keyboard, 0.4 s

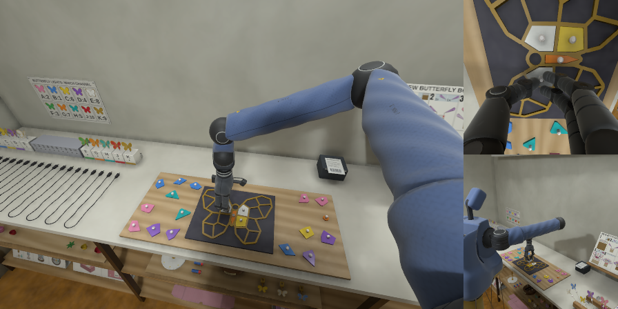R -30 720 569, 0 100 1, -24 1 -97, 2, tips 0 -14 176, 15 13 178, -15 9 177. Head -17 38. Camera 777, 0 62 78, 100 0 0

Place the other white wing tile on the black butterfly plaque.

> f4 x1
